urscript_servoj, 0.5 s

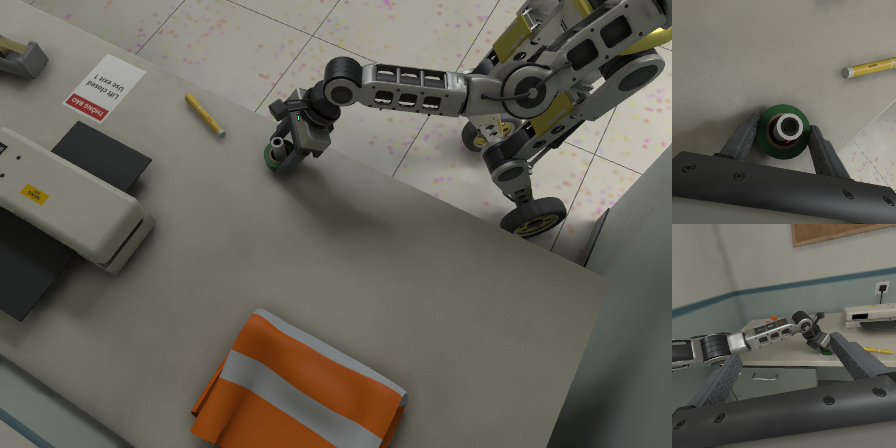R joints 60 56 -60 143 30 -32 -134, 386 -13 262, 55 83 -7, 84 -54 8, 110. L joints 64 15 -46 48 -145 62 20, 717 198 19, 60 -2 -80, -4 -100 0, 60. Torso joints 390. Camera 722 761 896, -7 -41 -91, -97 26 -4
servoj([1.0446, 0.9724, -1.0411, 2.4907, 0.5291, -0.5515, -2.3367]) # right
rq_move(0) # right
servoj([1.1105, 0.2672, -0.7994, 0.8386, -2.5342, 1.0772, 0.3517]) # left
rq_move(116) # left
set_torso([0.390])

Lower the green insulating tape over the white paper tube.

servoj([1.1091, 0.2677, -0.8006, 0.8405, -2.5357, 1.0771, 0.3533]) # left
rq_move(1) # left
